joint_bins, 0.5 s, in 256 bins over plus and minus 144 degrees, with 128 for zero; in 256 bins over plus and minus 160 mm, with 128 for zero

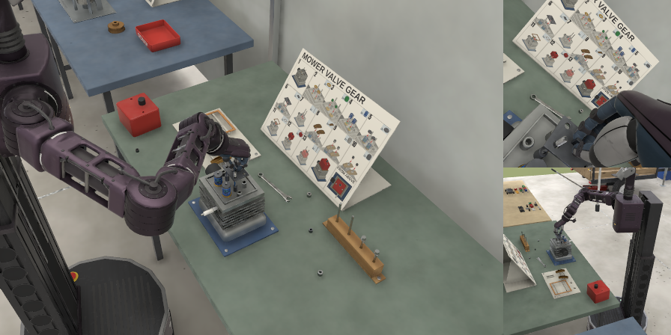R joints 79 53 -93 120 45 -63 62, 495 -129 192, 2 -1 -100, 97 26 2, 0, tips 13 33 105, 20 46 105, 6 46 105, -8 35 47, -18 35 43. Torso joints 732. Base. Camera 289 -1008 1080, 19 69 -70, 96 -26 1

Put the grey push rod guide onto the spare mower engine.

125 128 127 127 125 130 129 0 128 128 128 128 128 128 128 128 128 128 128 128 128 128 128 128 128 128 128
